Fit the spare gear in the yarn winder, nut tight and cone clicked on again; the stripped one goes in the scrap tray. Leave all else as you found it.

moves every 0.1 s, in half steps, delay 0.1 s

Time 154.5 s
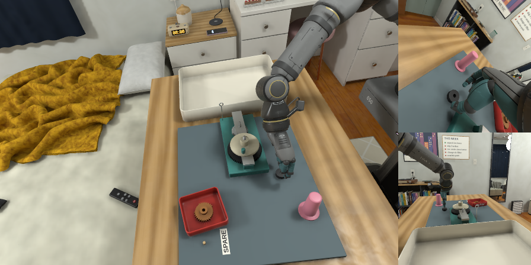C549 R537645337500600500510500401028t513511605i513568605m505536565e589565401

Rt500482498i505515498m501550531
Ri504510498m501539514
Rm501523502
hold
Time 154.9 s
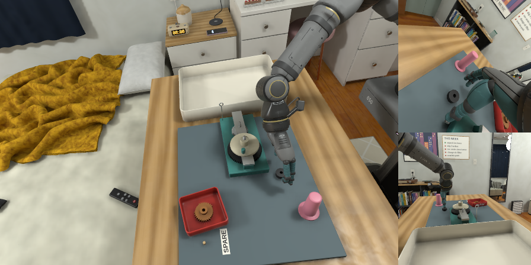C549 R537645337500600500510500401081t512491604i519588605m505581606e589565401

Rt501500500i501499500m500501499
R500512500t500506502i500494501m500492500
R501528498t500511501i500489500m500488500
R501538498t500515501i500491499m500488500
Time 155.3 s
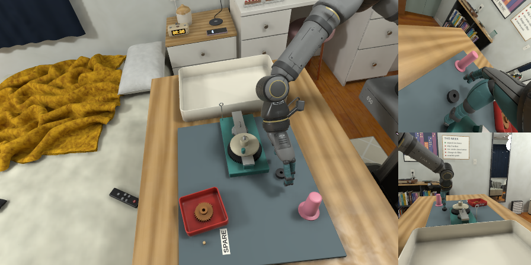C549 R537646337500600500510500401081t513490603i520584606m505586605e589565401

R501540498t500512500m500488500
R501530498t500510500i500494499m500488500
R500518500t500510500m500495500
Rt500505500i500494500m500495500
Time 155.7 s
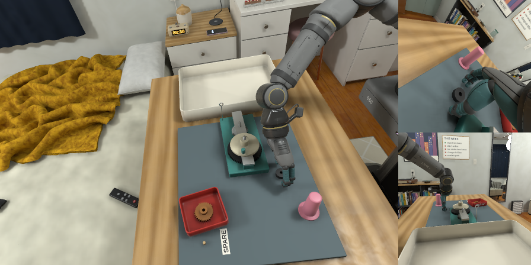C549 R537652336500600500510500401055t513505605i520574605m505571605e587568401

Rt500503500i500495500
Rt500499500i500498500m500499500
Rt501511499i500495500m500494499
R500502500t500502500i500498500m500499500
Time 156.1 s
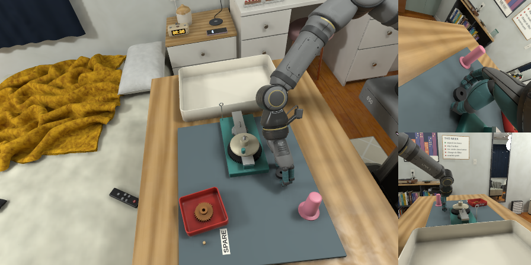C549 R537652336500600500510500401044t513511605i520568605m505567605e587568401

Rt500510499i500494500m500495499
Rt499497500i501500500m500502500
Rt500499500i501500500m501500500
Rt500503500i500496500m500496500
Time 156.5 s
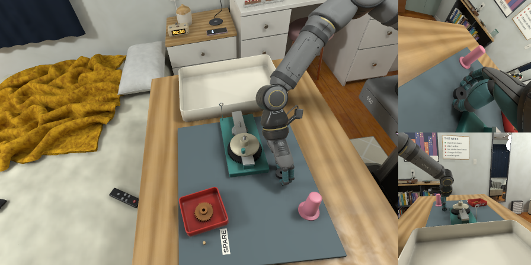C549 R537652336500600500510500401033t513518604i520564605m505563605e587568401

Rt500504500m500496500
Rt500505500m500495500
Rt500504500i500495500m500496500
Rt500504499i500498500m500498500
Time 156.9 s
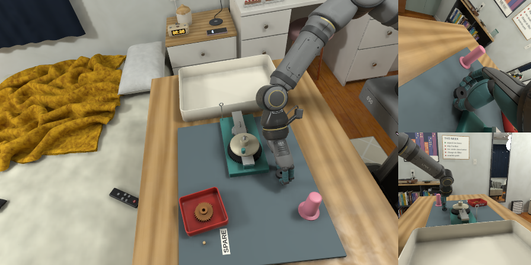C549 R537652336500600500510500401028t513519604i520560605m505560605e587568401

Rt502520494i499490498m500491497
Rt503530487i498486495m499486494
Rt503527489i498486496m499487495
R499486502500498500500t502526490i498485496m499486495
